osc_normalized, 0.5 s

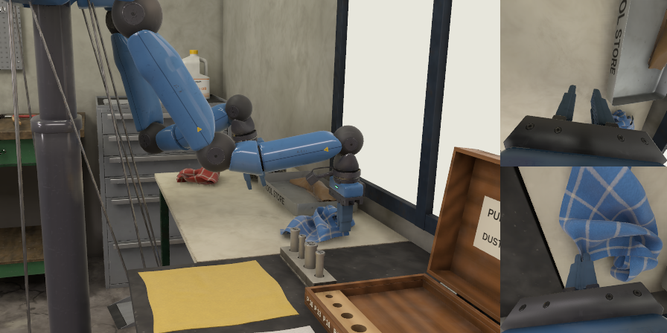R 571 -326 831, 4 5 -100, -1 100 5, 2. L 414 -69 889, 24 0 -97, 96 -17 23, 30. Base. Camera -32 -1522 1289, 27 93 -23, 96 -28 1

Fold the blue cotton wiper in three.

[-0.091, -0.138, 0.205, 0.185, -0.069, -0.355, 1.00, 0.000, 0.000, 0.000, 0.000, 0.000, 0.000, 0.36, 0.000, 0.000, 0.000]
